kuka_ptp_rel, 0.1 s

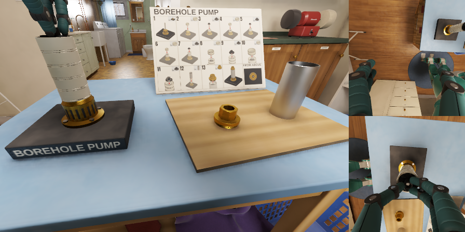R joints 128 14 -82 59 106 -88 65, 496 148 211, 0 2 -100, 99 12 1, 8, tips 0 -13 144, 12 14 146, -12 11 146. L joints 34 138 0 68 -47 116 -96, 342 508 492, 0 0 -100, 0 -100 0, 126, tips 0 75 145, 12 -74 147, -12 -74 147. Torso joints 415. Base. Head -8 31. Camera 189 -12 208, 85 -11 -52, -13 -99 0

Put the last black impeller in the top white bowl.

R: GRIP(7.0)
R: SET_thumb({thumb_x 0.0, thumb_y -3.0, thumb_z 0.5})
R: SET_index({index_x 0.0, index_y 3.0, index_z 0.5})
R: SET_middle({middle_x 0.0, middle_y 2.5, middle_z 0.5})
